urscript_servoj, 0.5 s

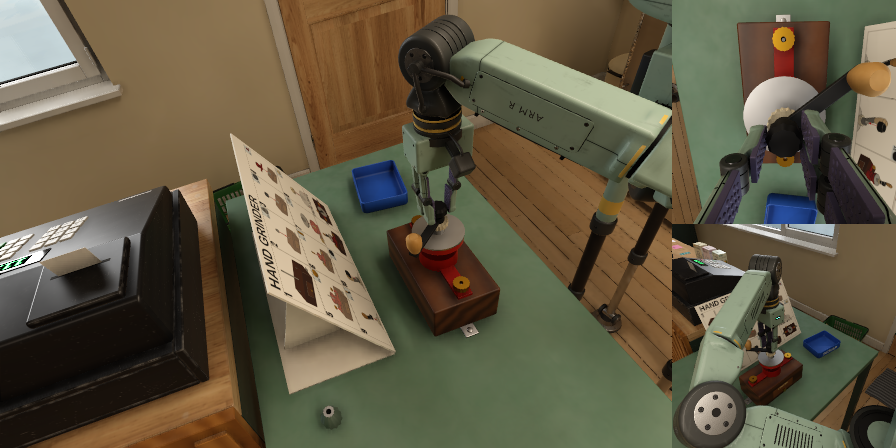R joints -43 120 66 103 54 103 -149, 608 -133 204, 0 0 -100, 98 -21 0, 28. Torso joints 556. Base. Camera 915 273 672, -23 -69 -69, -87 46 -17
servoj([-0.7527, 2.0916, 1.1462, 1.8048, 0.9461, 1.8057, -2.6057])
rq_move(196)
set_torso([0.556])
set_base([0.000, 0.000, 0.0000])

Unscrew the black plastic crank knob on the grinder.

servoj([-0.7537, 2.0930, 1.1464, 1.8052, 0.9451, 1.8045, -2.6083])
rq_move(170)
